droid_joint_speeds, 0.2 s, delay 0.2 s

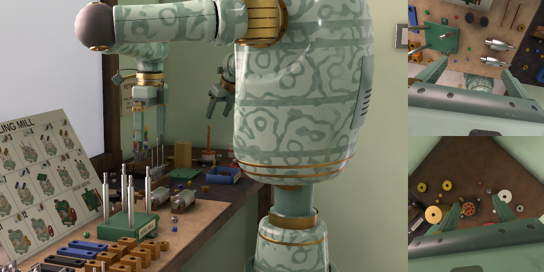R joints 9 89 -33 113 62 -62 -88, 403 -520 175, 42 -27 -87, -53 -85 0, 65. L joints 92 35 -102 124 109 -96 120, 346 118 220, 1 1 -100, 2 -100 -1, 110. Torso joints 411. Base. Camera -320 1424 491, 36 -91 -19, -93 -37 1

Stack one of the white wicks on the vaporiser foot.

[-0.17, -0.18, -0.24, -0.54, -0.35, 0.65, -0.26, 0.41, 0.00, 0.00, 0.00, 0.00, 0.00, 0.00, 0.00, 0.00, 0.000, 0.000, 0.000, 0.00]
